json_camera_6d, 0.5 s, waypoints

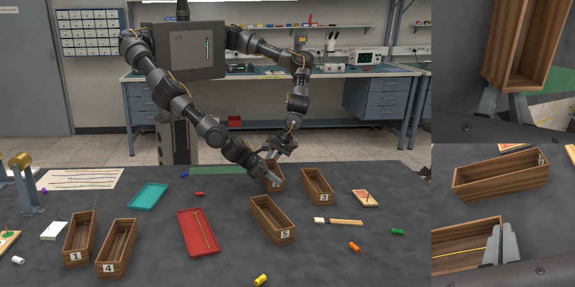R 231 139 1214, 79 56 24, 2 37 -93, 3. L 227 88 1413, -50 85 18, -86 -47 -21, 19. Base. Camera 635, -2 -93 -37
{"right": {"position": [0.231, 0.139, 1.214], "rotation": [0.611, -0.740, -0.280, 0.021, 0.369, -0.929], "gripper": 0.003}, "left": {"position": [0.227, 0.088, 1.413], "rotation": [0.091, 0.259, -0.962, -0.861, -0.465, -0.207], "gripper": 0.019}, "base": [0.000, 0.000, 0.000]}

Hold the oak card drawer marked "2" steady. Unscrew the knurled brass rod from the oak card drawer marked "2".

{"right": {"position": [0.230, 0.139, 1.214], "rotation": [0.614, -0.739, -0.276, 0.024, 0.368, -0.930], "gripper": 0.000}, "left": {"position": [0.220, 0.090, 1.415], "rotation": [0.001, 0.254, -0.967, -0.979, 0.195, 0.050], "gripper": 0.021}, "base": [0.000, 0.000, 0.000]}
